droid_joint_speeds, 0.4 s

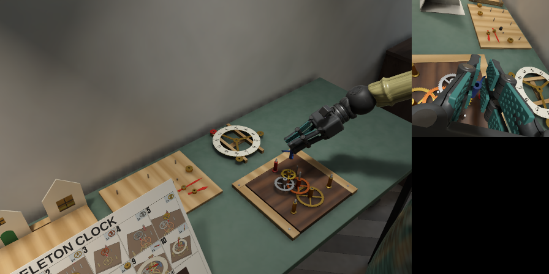R joints 106 72 42 110 -15 -28 79, 658 -309 162, 28 80 -53, 95 -32 1, 12. Torso joints 826. Base. Camera 80 381 918, 65 -41 -64, -56 -83 -3

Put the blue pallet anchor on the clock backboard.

[-0.17, 0.04, 0.05, -0.10, 0.11, -0.07, -0.21, 0.94, 0.000, 0.000, 0.000, 0.002]
